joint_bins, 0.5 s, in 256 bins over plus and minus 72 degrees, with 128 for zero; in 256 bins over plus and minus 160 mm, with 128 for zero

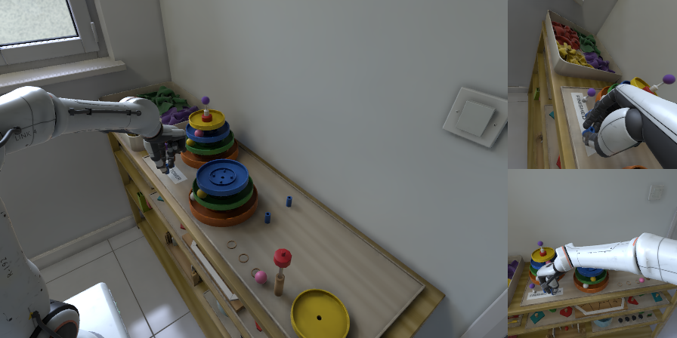R joints -40 2 114 1 31 -21, 477 393 62, 1 0 -100, 69 73 1, 5, tips 22 54 176, 34 79 177, 8 81 177, -14 58 81, -31 58 74. Torso joints 348. Base. Camera 215 -412 663, 49 62 -61, 79 -61 2

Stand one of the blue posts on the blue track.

136 118 116 124 155 114 0 128 130 127 128 127 128 128 127 128 128 130 127 128 128 128 128 128 128 128
